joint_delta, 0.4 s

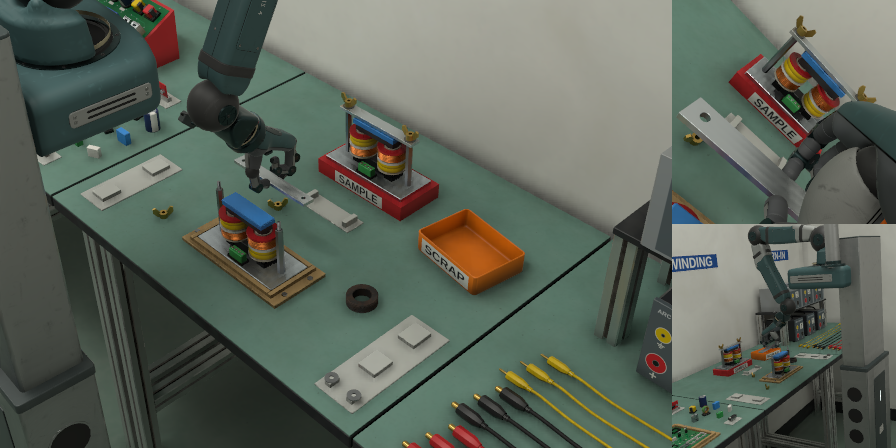R joints 0 76 132 -64 -3, 380 16 125, 0 -3 -100, 100 5 0, 8, tips 18 31 106, 18 62 108, 6 45 63. Torso joints 935. Base. Camera -419 -1095 1136, 50 60 -62, 76 -65 -1

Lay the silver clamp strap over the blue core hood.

R505539556407494492t500506498i501493497m500500501 B500500500
